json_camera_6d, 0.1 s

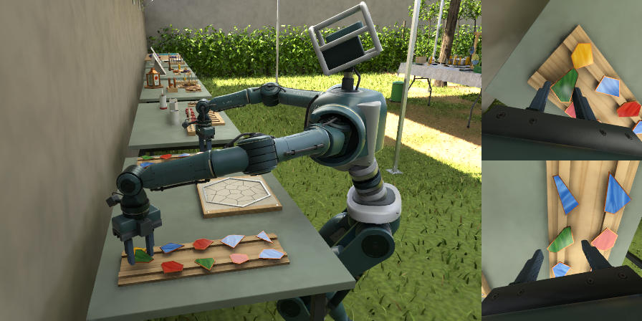R -162 -40 1727, 1 94 33, -45 -29 84, 74. L -256 243 967, 0 94 34, 72 -24 65, 43. Base. Camera 1400, -1 -94 -34
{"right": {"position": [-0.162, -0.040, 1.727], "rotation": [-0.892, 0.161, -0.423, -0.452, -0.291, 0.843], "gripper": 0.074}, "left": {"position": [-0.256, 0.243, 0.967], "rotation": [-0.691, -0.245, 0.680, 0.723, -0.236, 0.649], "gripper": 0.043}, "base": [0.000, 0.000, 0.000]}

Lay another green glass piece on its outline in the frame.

{"right": {"position": [-0.162, -0.027, 1.728], "rotation": [-0.888, 0.163, -0.430, -0.460, -0.290, 0.839], "gripper": 0.071}, "left": {"position": [-0.235, 0.221, 1.025], "rotation": [-0.753, -0.219, 0.620, 0.658, -0.259, 0.707], "gripper": 0.033}, "base": [0.000, 0.000, 0.000]}
